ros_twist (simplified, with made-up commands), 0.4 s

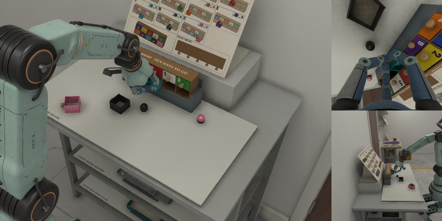R 479 49 887, 42 3 -91, 90 8 42, 5, tips 0 -6 145, 12 4 147, -12 4 147. Base. Camera -250 -589 1732, 57 43 -70, 63 -78 3

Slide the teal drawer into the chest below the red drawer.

twist: {linear: {x: 0.045, y: 0.003, z: -0.003}, angular: {x: 0.00, y: 0.00, z: 0.00}}
gripper: {position: 0.000}
thumb: {thumb_x: 0.000, thumb_y: 0.000, thumb_z: 0.000}
index: {index_x: -0.002, index_y: 0.000, index_z: 0.000}
middle: {middle_x: 0.000, middle_y: 0.000, middle_z: 0.000}
cmd_vel: {linear: {x: 0.000, y: 0.000}, angular: {z: 0.000}}
